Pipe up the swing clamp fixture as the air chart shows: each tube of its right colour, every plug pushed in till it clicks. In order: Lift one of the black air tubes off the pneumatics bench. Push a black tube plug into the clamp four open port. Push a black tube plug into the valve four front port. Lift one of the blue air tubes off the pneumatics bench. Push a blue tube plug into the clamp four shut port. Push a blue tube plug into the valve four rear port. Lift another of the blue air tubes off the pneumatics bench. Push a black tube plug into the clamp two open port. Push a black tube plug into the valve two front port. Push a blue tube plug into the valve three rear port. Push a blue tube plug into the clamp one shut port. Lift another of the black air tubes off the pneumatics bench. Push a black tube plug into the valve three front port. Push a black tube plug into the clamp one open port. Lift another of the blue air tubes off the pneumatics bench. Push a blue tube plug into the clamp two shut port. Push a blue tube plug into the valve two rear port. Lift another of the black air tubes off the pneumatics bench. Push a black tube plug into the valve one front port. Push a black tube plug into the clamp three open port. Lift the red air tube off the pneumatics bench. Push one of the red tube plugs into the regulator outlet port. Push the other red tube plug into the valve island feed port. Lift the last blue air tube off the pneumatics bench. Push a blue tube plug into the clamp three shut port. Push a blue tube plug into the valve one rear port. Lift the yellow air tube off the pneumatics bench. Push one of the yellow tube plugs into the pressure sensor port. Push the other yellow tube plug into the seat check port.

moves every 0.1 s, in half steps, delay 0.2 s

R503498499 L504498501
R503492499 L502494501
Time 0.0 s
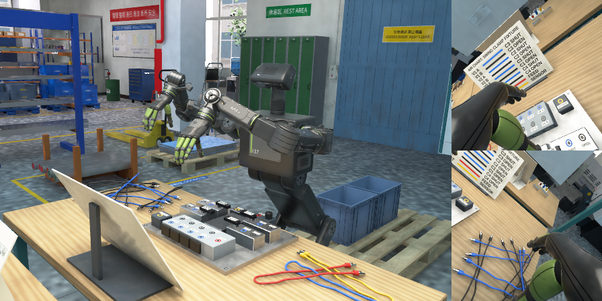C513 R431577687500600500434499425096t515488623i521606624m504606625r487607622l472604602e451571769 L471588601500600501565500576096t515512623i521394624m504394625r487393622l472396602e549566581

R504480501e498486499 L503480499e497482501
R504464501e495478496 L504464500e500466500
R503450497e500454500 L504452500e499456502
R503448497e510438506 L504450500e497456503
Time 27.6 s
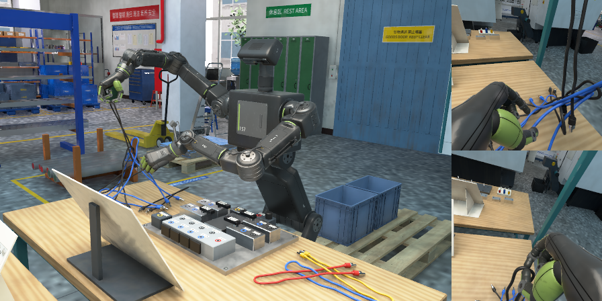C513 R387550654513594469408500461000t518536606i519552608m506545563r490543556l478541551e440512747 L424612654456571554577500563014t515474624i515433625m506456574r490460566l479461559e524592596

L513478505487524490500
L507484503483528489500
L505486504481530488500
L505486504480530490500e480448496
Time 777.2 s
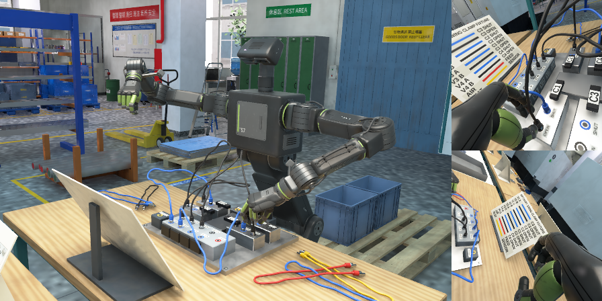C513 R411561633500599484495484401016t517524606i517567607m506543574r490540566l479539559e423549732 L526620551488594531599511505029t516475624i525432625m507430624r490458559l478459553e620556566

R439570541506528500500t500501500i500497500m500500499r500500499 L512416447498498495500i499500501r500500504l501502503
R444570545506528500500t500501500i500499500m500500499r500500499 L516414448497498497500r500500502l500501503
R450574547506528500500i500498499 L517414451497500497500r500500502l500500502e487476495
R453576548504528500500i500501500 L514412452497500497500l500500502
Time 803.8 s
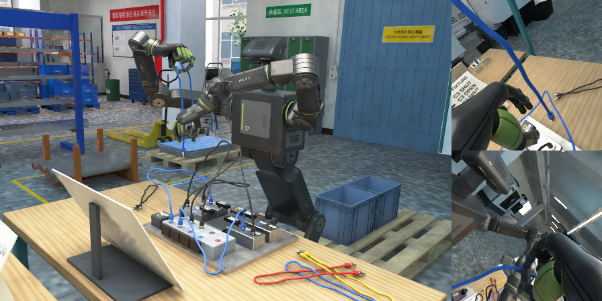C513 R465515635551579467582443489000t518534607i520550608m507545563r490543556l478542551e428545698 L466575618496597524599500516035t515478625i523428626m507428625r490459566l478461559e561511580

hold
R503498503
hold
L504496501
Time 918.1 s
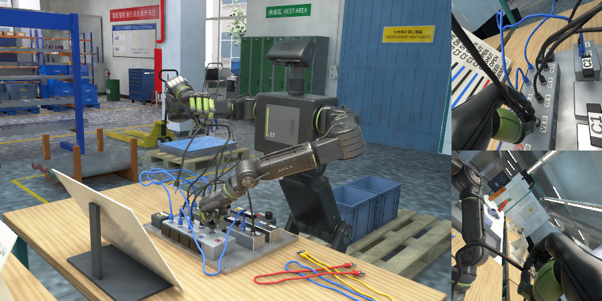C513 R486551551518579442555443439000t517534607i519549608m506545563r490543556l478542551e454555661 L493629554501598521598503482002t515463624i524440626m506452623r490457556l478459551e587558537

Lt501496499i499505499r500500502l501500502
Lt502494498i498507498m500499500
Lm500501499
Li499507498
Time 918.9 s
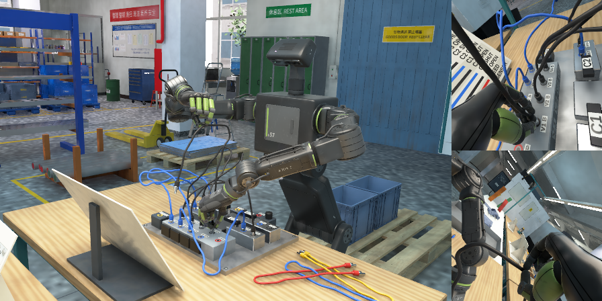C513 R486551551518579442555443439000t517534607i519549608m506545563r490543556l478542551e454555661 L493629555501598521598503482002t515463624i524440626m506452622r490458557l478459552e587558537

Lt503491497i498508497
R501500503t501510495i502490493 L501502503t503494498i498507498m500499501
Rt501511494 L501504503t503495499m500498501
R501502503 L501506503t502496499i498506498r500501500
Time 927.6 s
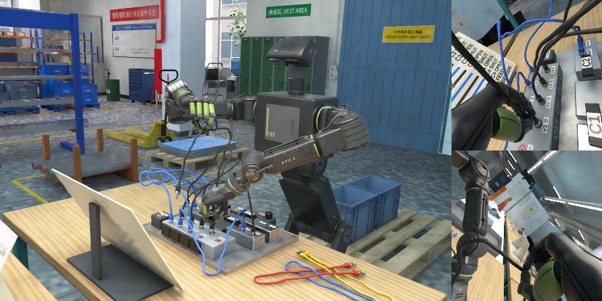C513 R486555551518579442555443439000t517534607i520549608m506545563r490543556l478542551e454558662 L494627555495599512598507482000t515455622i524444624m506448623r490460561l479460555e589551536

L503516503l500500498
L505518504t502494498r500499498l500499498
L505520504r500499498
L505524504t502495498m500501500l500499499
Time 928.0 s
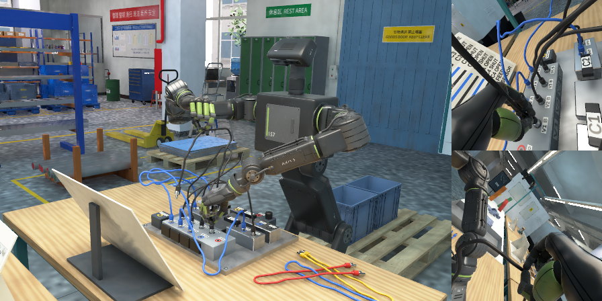C513 R486555551518579442555443439000t517534607i520549608m506545563r490543556l478542551e454558662 L494627555494599512598508482000t515454621i524444624m506448623r490459558l478460552e589552536

Li499505499r500499499l500499499
Lr500499499
Lt502493498r500499499
Lt501493498
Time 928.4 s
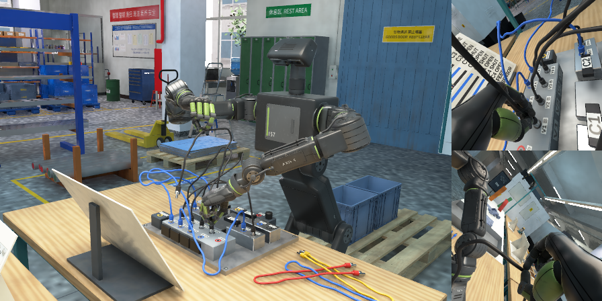C513 R486555551518579442555443439000t517534607i520549608m506545563r490543556l478542551e454558662 L493627556493599512598509482000t515455622i524445624m506449623r490458556l478458551e589552536

Lt501494498
Lt501495499
Lt501496499
Li499504499m500499500
Lt501500500i499502499m500498501r499499500
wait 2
L509520504t501496499i499503500m500500501
L510518502t501493498i499504499m500501500
L510518502
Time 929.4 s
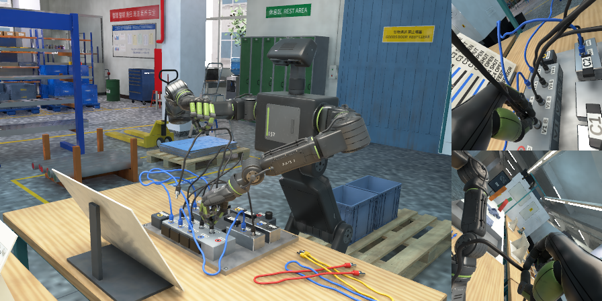C513 R486555551518579442555443439000t517534607i520549608m506545563r490543556l478542551e454558662 L493627556493599512598509482000t515455622i524445624m506449623r489457556l478458551e589552536

L510520502t501494498
L509522504t501497499i499503499m501500500
L509524504t500499500m500499501
L509526504i499502500m500498501
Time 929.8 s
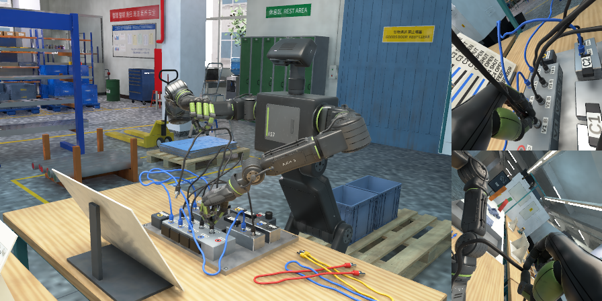C513 R486555551518579442555443439000t517534607i520549608m506545563r490543556l478542551e454558662 L494627555493599512598509482000t515455622i524445624m506449623r489457556l478458551e589552536

L510528502t501500500r500500501
Ll501500501
Lt500501500i499501500r500501502l501501502
hold
L510528502r500501502
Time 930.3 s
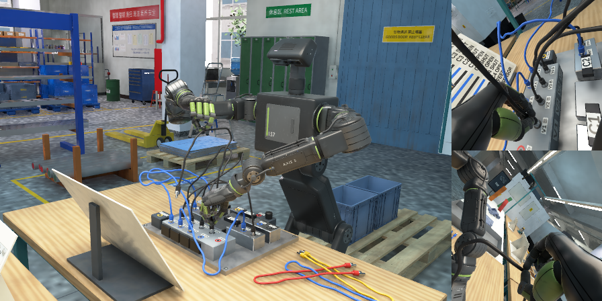C513 R486555551518579442555443439000t517534607i520549608m506545563r490543556l478542551e454558662 L494627556493599512598510482000t516456623i523446624m506449623r490458558l478459552e590553536

Lt500499500i500501500
Lt500497500r501500500
Lt500497499i500502500m500498501r500499498l500500499
L511526500
L513526499t499500500i500501500m501497502
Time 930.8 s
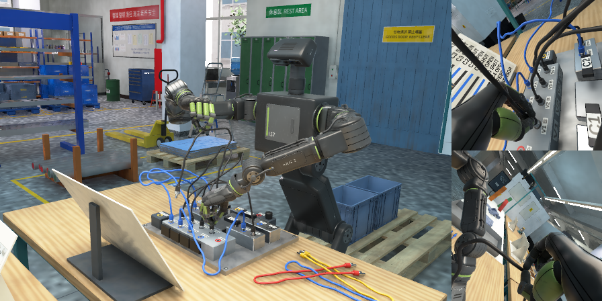C513 R486555551518579442555443439000t517534607i520549608m506545563r490543556l478542551e454558662 L494627556493599512598510482000t516456623i524446624m506449622r490458558l478459553e589553536

Lt499501500r500501501l501500501
L511524498i499500500r500501502l501500502
Lt499504501i500498501m500496502r500501503l501501503
Lt500505501r500501504l500501503
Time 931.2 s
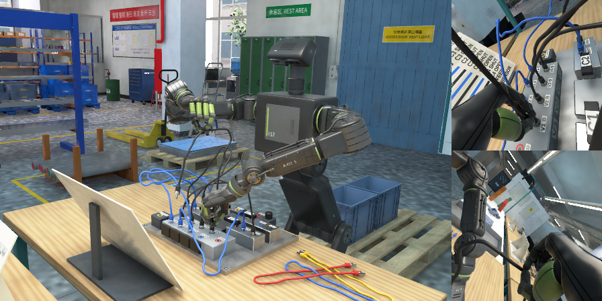C513 R486555551518579442555443439000t517534607i520549608m506545563r490543556l478542551e454558662 L494628555493599512598509482000t515457623i524446624m506449623r490458558l479459553e590553536

Lm500495503r500500502
L508520501t500502501i500498501m500494503r500500502l500500502
Lr500500502
Lm501493503l500500502
L500498500500500500500i500498502m501492504r500500502
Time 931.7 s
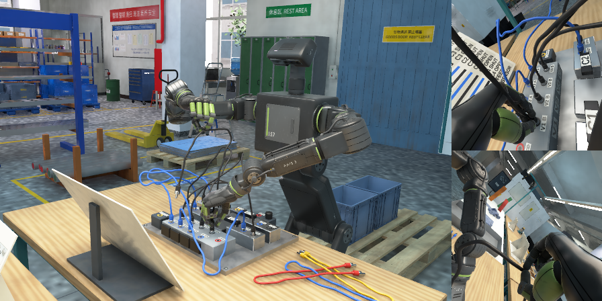C513 R486555551518579442555443439000t517534607i520549608m506545563r490543556l478542551e454558662 L494628555493599512598509482001t515462624i524445625m506448623r490459563l478460557e590553536

Li500497502r500500502l500500502
Lm501493503
Lr500501501
Li500498500r500501501
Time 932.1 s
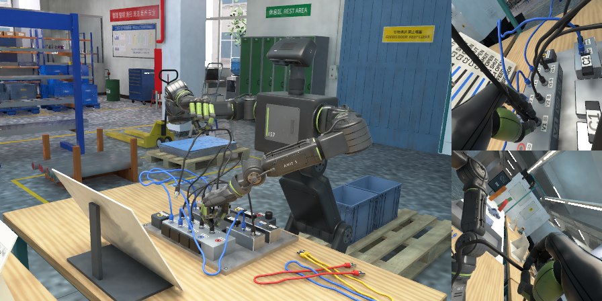C513 R486555550518579442555443439000t517534607i520549608m506545563r490543556l478542551e454558662 L494628555493599512598509482003t515462625i524444626m506444626r490459565l478460559e590553536

L500502504m500496502
Ll501501500
Li500499500
hold
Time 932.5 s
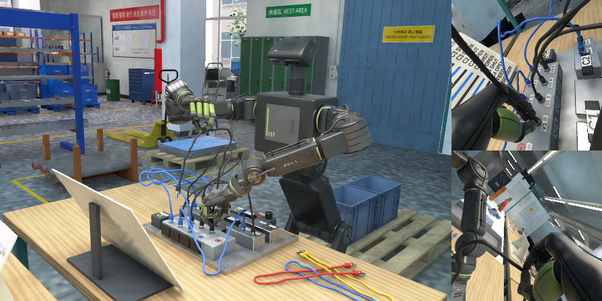C513 R486555551518579442555443439000t517534607i520549608m506545563r490543556l478542551e454558662 L494628555493599512598509482003t515462625i524444626m506443626r490460566l478461559e590553536

Li500499500
hold
Lm501497502
hold
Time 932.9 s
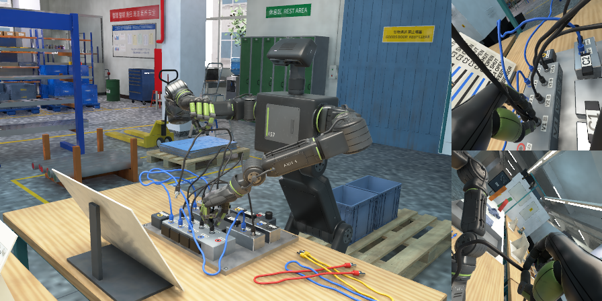C513 R486555551518579442555443439000t517534607i520549608m506545563r490543556l478542551e454558662 L494628555493599512598509482003t515462625i524444625m506444626r490460566l479461559e590553536

R500496504 Lm500497501
R502494507500498500500 Lm500497501
R503490510500496500500 Lt500510500i500488500m500486501
R502488511500494500500 Li499486500m500484501
R504488517500492500500 L500488500t500510500i499485499m500483501
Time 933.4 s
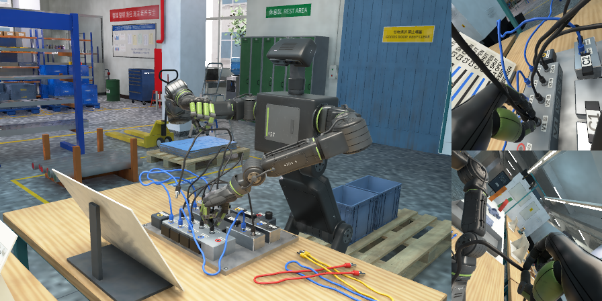C513 R486554551519579442556443440000t517534607i520549608m506545563r490543556l478542551e454557662 L494628555493599512598509482004t515462625i524444625m506444625r490460566l479461559e590553536

R505486519500490500500 L499466497t500509499i500491499m500491499
R507482520500488500500 L499444491t500507500i501497500m500499499
R509482521500488500500 L497428480501500498500t500504500
R510482519500488500500 L499424463503500497500m500503500e506482500
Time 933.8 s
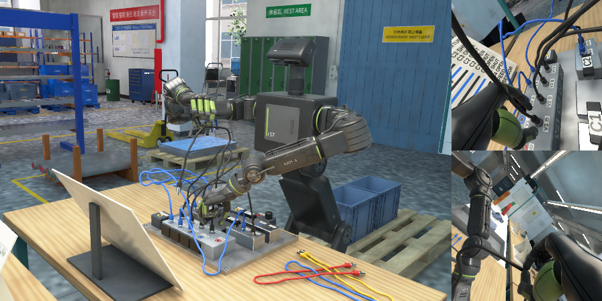C513 R487552554522579443559443443000t517534607i520549608m506545563r490543556l478542551e454557662 L494623554493599512598509482034t515475624i523428624m506425626r490460566l479461559e592551536

R510482519500486500500 L506422451506498496500e506482500
R512482520500484500500 L518428443507498494500
R514484520500484500500 L533438438505500493500
R516484519500484500500 L537440437504500495500
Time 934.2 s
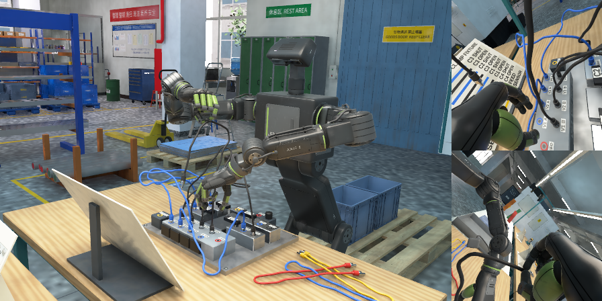C513 R489549558528579446565443450000t517534607i520549608m506545563r490543556l478542551e454557661 L495607545496599515598507483035t515478624i524428625m506428625r490460566l479461559e595547536

R517486517500484500500 L530436439504500495500
R518486515500484500500 L512428447507500494500e481478505
R518490515500484500500 L485422460507500494500
R518490515500484500500 L467422474504500495500
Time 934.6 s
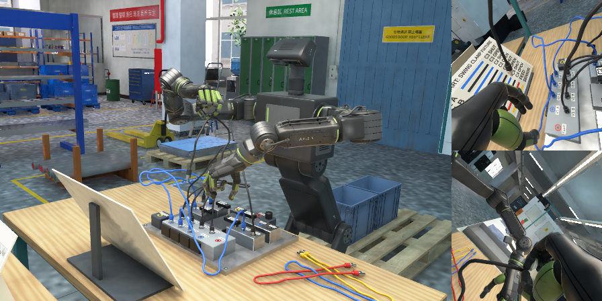C513 R493546561534579449570443458000t517534607i520549608m506545563r490543556l478542551e455557659 L501594531499598519598504483035t515478624i524428625m506429625r490460566l479461559e597544536

R518492514500484500500 L461428489502500494500
R520494510500484500500 L464438503502498494500
R522496509500486500500 L471450514503498497500
R522496509500486500500 L483468515
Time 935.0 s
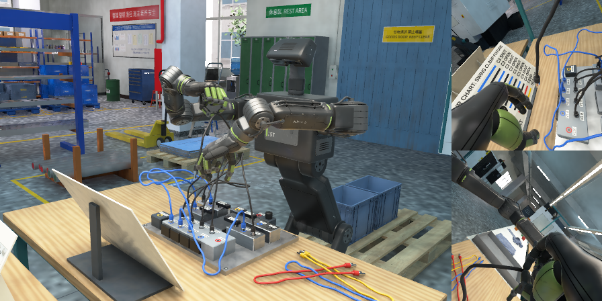C513 R497544564540579454575443467000t517534607i520549608m506545563r490543556l478542551e457557656 L495578526503597522598501483035t515478624i524428625m506429625r490460566l479461559e584539539

R521498506500488500500 L495486509
R520500504500488500500e508494484 L500496504
R518500503500490500500
R516500504500492500500t502517490
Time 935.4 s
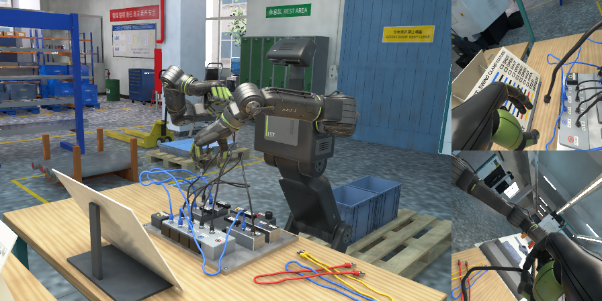C513 R502545565545579459578443475000t517534607i520549608m506545563r490543556l478542551e459556653 L491573528504597524599500483035t515478624i524428625m506429625r490460566l479461559e581537540

R514500503500492500500
R509500504500494500500
R505498504500496500500
R503498503
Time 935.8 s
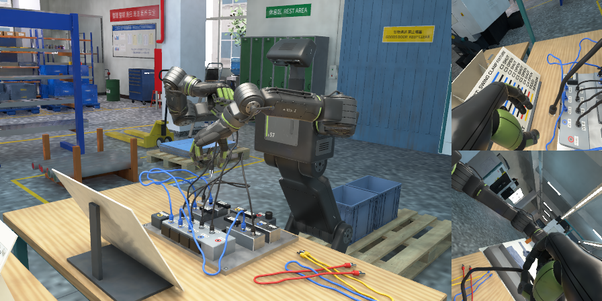C513 R505545565547579462579443480000t517534607i520549608m506545563r490543556l478542551e460556650 L491573528504597524599500483035t515478624i524428625m506429625r490460566l479461559e581537540

R503498503
hold
hold
hold
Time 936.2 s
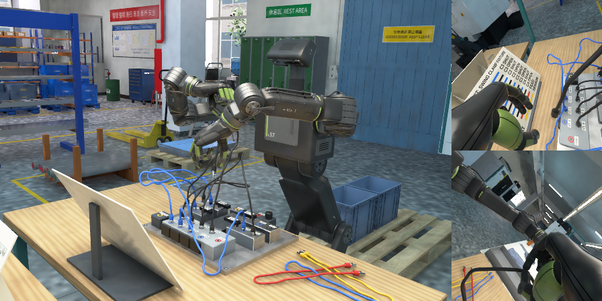C513 R505545565548579462580443480000t517534607i520549608m506545563r490543556l478542551e460556650 L491573528504597524599500483035t515478624i524428625m506429625r490460566l479461559e581537540

hold
hold
R500498504
hold
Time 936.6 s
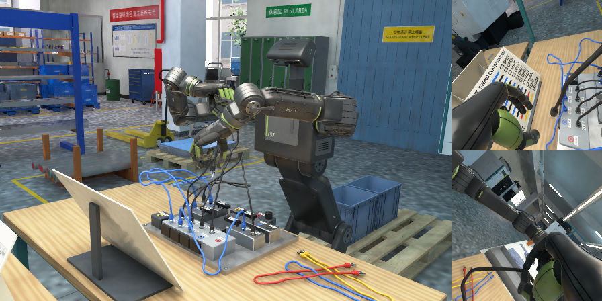C513 R505545565548579462580443480000t517534607i520549608m506545563r490543556l478542551e460556650 L491573528504597524599500483035t515478624i524428625m506429625r490460566l479461559e581537540

hold
R500498504
hold
hold
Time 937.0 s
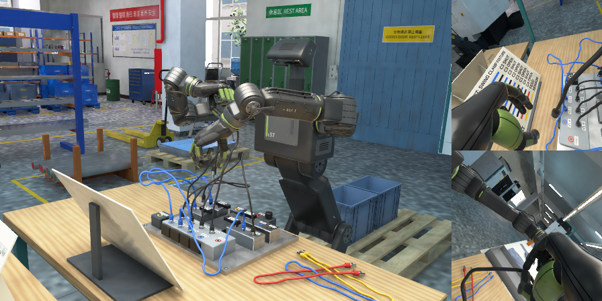C513 R505545565548579462580443480000t517534607i520549608m506545563r490543556l478542551e460556650 L491573528504597524599500483035t515478624i524428625m506429625r490460566l479461559e581537540

hold
L503502525485502501500t500501500m500499500e517480500
L507506548471502504500e540468496
L509510559466502506500
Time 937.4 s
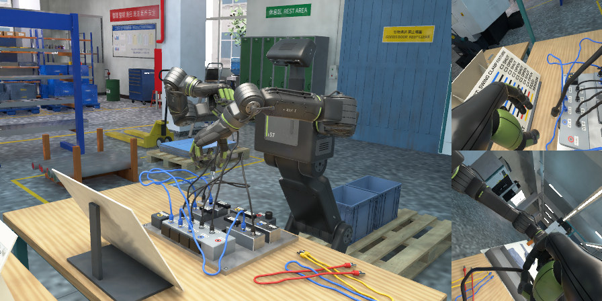C513 R505545565548579462580443480000t517534607i520549608m506545563r490543556l478542551e460556650 L491573528504597522599500483035t515478624i524428625m506428625r490460566l479461559e583535540

L511514556469504507500
L507518543481502505500
L505520526t500499500i500499500
L506514513t500494499i500501500m500503499r500500499
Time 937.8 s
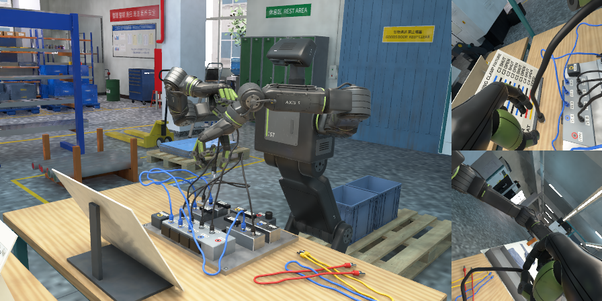C513 R505545565547579462580443480000t517534607i520549608m506545563r490543556l478542551e460556650 L493577539500600498598500482036t515479624i524428625m506428625r490460566l479461559e592530540

L509504504t500498500i500502500m500502500r500499500
L512498502t501494499m500503499r500500499
L512496502t500501500m500501500r500500501
L507496503
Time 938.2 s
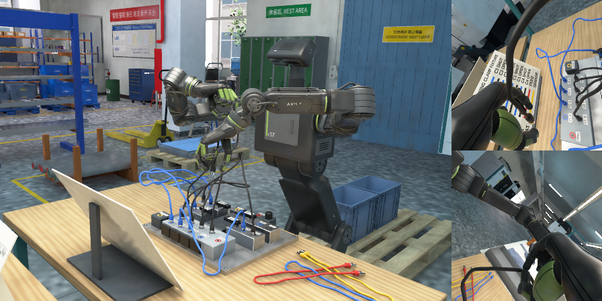C513 R505545565548579462580443480000t517534607i520549608m506545563r490543556l478542551e460556650 L495579540500600498598500482031t515475624i524429625m506430625r490460566l479461559e594531539

L506498502m500499501
hold
hold
hold
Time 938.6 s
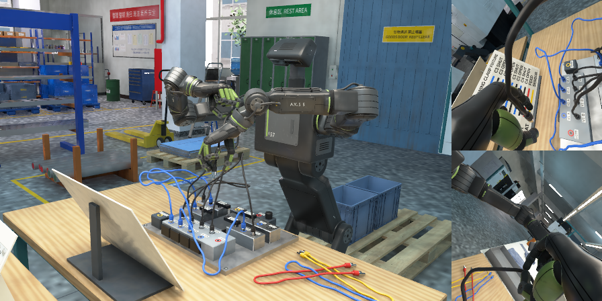C513 R505545565548579462580443480000t517534607i520549608m506545563r490543556l478542551e460556650 L496579540500600498598500482031t515476624i524430625m506430625r490460566l479461559e595531539

hold
hold
L499496504t500497500i500502500m500504499
L496496505t500496500i500504500m500506499
L494496504m500505500
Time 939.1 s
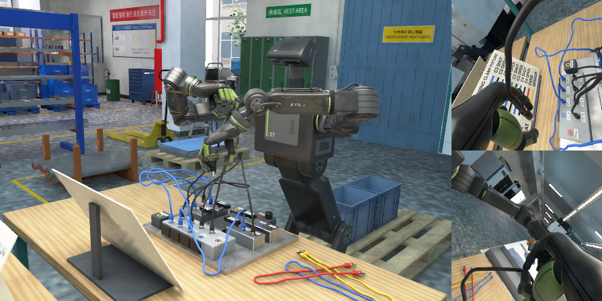C513 R505545565548579462580443480000t517534607i520549608m506545563r490543556l478542551e460556650 L496579540500600498598500482031t515476624i524430625m506430626r490460566l479461559e595531539

Lt500497500i500504500m500504500
L496498505t500497500i500504500m500504500
L496498505t500497500i500504500m500505500
L496496505t500497500i500504500m500504500
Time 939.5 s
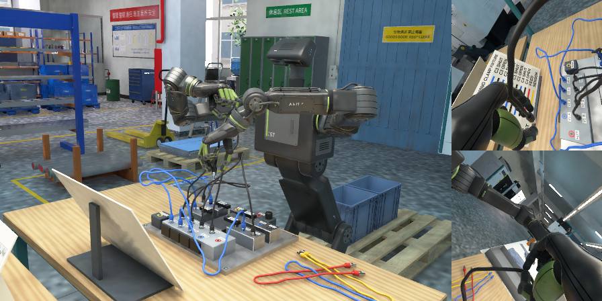C513 R505545565548579462580443480000t517534607i520549608m506545563r490543556l478542551e460556650 L495579540500600498598500482021t515472624i524435625m506436625r490460566l479461559e594531539

L496496505t500497500i500504500m500504500
Lt500497500i500504500m500504500
Lt500496500i500504500
Lt500496500i500504500
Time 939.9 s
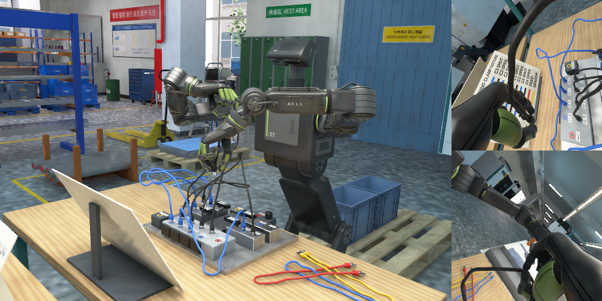C513 R505545565548579462580443480000t517534607i520549608m506545563r490543556l478542551e460556650 L494579540500600498598500482011t515468624i524440625m506442625r490460566l479461559e593531539

Lt500497499i499501499m500501499r500500499
L501498503t501491497i499503498m500504498r500500497l500499498
Lt502485494i498506497m499507496l501500497
Lt502485495i499507498m499507497r500500497l501500497
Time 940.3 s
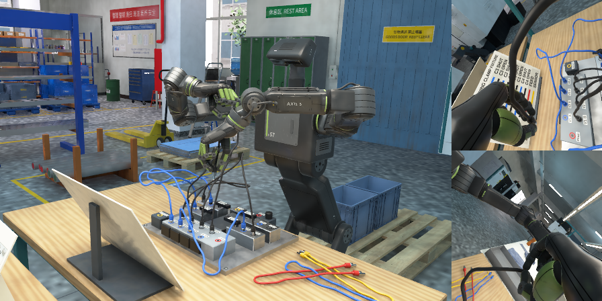C513 R505545565548579462580443480000t517534607i520549608m506545563r490543556l478542551e460556650 L494579540500600498598500482009t515467624i524442625m506443625r490460566l479461559e593531539

Lt501486495i499508497m499508496r500500497l501500498
Lt501487496i498509497m500507497r500500497l500500498
Li498510497r500500497l500500498
Rt501509496i501495495m500500502r500499502l500499501 Lr500500497l500500498
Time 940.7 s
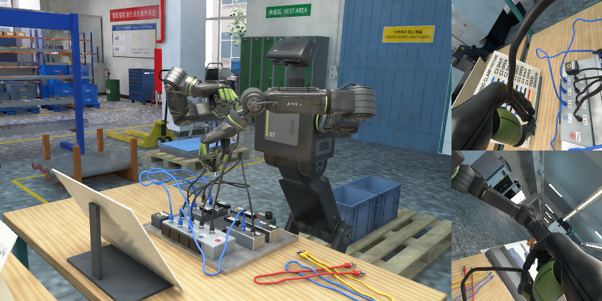C513 R505545565548579462580443480000t517534607i520549608m506545563r490543556l478542551e460556650 L494579540500600498598500482005t515464623i524441625m505446624r490460562l479461556e593531539

Rt499491504i497516504m500499505r500499503l501499503 Lt500490497i498509497m500503499l500499498
Rt497481506i495532506m500498508r500497508l501497506 Lt500492497i498507497m500502499r500499497l500499498
Rt496476506i495532506m500501507r500499505l501498507
Rm500500506 Ll500499499
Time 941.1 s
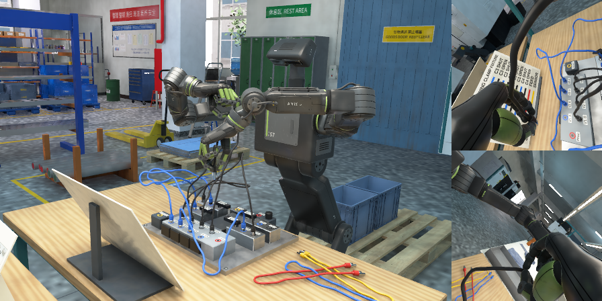C513 R505545565548579462580443480004t517532609i519557610m506544566r490542558l478541553e460556650 L494579540500600498598500482006t515464623i524441625m506446624r490460559l479460553e593531539

Rt500493500m500500504r500500502 Lr499499499l500499499
Rl500500501
R500494504t501497503i500504506r500500502
R500476504t500494510i500504510r500500502 Lr500498499l500499500
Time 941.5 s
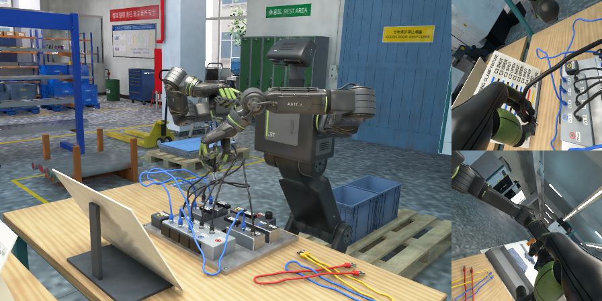C513 R505545565548579462580443480037t514511613i515583614m506544574r490541564l479539559e460556650 L494579540500600498598500482006t515464623i524441625m506446624r490459557l478459551e593531539

R500456506t501494510
R492442516500502500500i500503504r500499501
R482438530501508503500 L505498504
R473448541506516507500t500499501 L521502506
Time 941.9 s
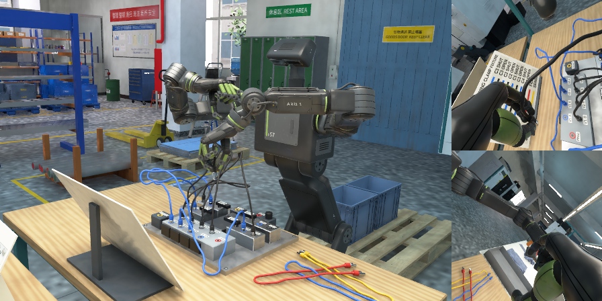C513 R504537566547579462579443480047t515504623i515588624m506544574r490541566l479539559e461552650 L494579540500600498598500482006t515464623i524441625m506446624r490457556l478458551e593531539

R468464550510524508500e473464552 L539506509
R465478553510526506500e470472566 L558508510504502501500
R465486553512526507500 L568510512507502503500
R465490553512526507500 L573512511508500501500e570516497
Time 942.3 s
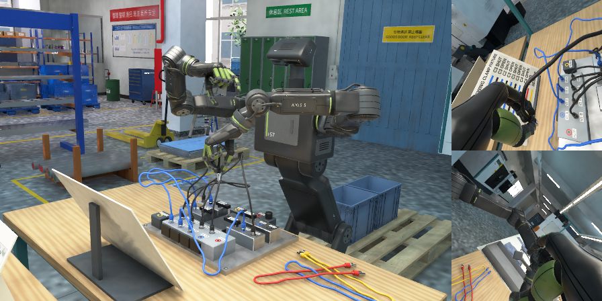C513 R498530574538583460578448466049t515503624i515590625m506544574r490540566l479539559e455545661 L500580541500600498598500482006t515464623i524441625m506446624r490457556l478458551e601532538

R465492551512526507500 L576512510508500501500t501490497i498509497e570516501
R463498552513526505500 L574512509508500501500t501489497m500503499
R463502552514526503500 L573514511508500501500
R461504551514526503500 L570516519508500501500t501488496i498510497m500504499
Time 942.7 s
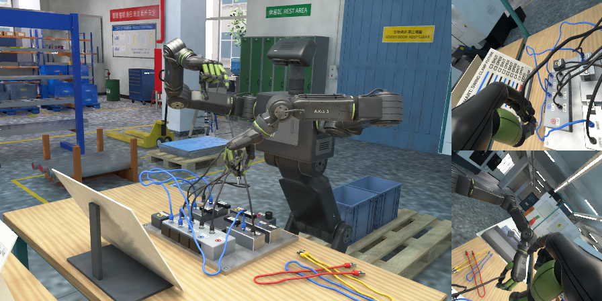C513 R489528586525589462571456444049t515503625i515590625m506544574r490540566l479539559e451541675 L518584543498600504598503481006t515464623i524441625m506446624r490457556l478458551e618536538

R461506551514526503500 L566522528508502501500i498511496
R461510551514526503500 L556528537506502500500t501487495
R461514551514524501500 L547534546506500500500
R461514551514524501500e500496556 L537538555508500501500
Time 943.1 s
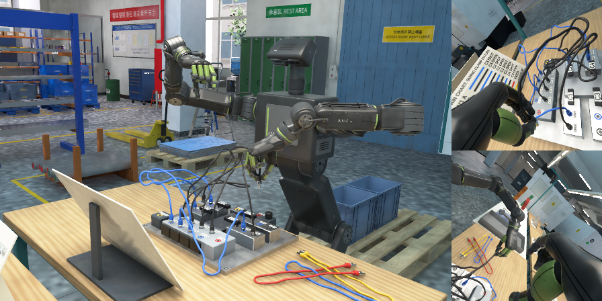C513 R481530596518593466560463429049t515503625i515590625m506544574r490540566l479539559e450540688 L531588547496600509598505481005t515464623i524441625m506446625r490457556l478458551e633543541

R462514549513524501500e502492550 L529538558508500501500t502486495i498509497m500506497
R466512545513522499500e502498544 L524540559508500501500
R472510539511518498500 L523544556507500503500
R482504523506510500500 L521550551507500503500
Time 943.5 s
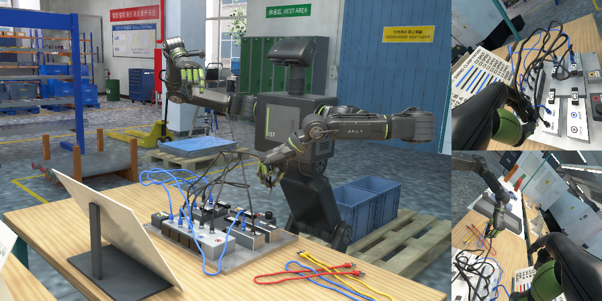C513 R472533607512596473546471416049t515503624i515590625m506544574r490540566l479539559e450540699 L538597559496599514598507482005t515464623i524441625m506446625r490457556l478458551e640548544

R495500509502504501500 L516556543508500501500
L506564528508500501500e495508496
L499570514507500503500e482508491
L498566506506500502500e478510489
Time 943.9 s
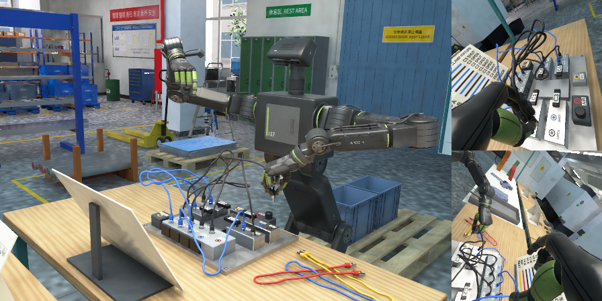C513 R469535611511597476539474412049t515503624i515590625m506544574r490540566l479539559e450540702 L542608569494598520598509482005t515464623i524441625m506446625r490457556l478458551e642551545

L500558504504500501500
L501546503
L501532503
L502516501
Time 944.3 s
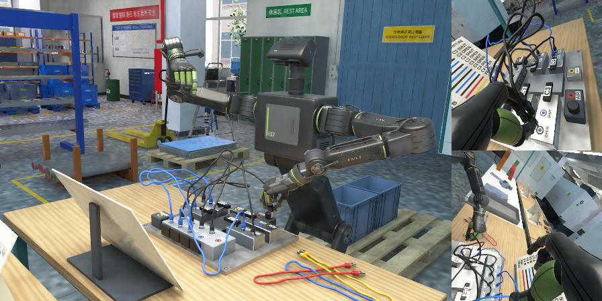C513 R469535610511597476540474412049t515503624i515590625m506544574r490540566l479539559e450540701 L541623570493597524598511483005t515464623i524441625m506446625r490457556l478458551e638554543

hold
hold
hold
hold
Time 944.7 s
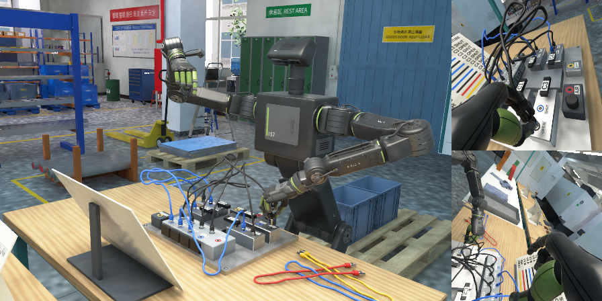C513 R469535610511597476540474412049t515503624i515590625m506544574r490540566l479539559e450540702 L541626570493597524598512483005t515464623i524441626m506446625r490457556l478458551e637554542

L501498503
R502498501
hold
hold
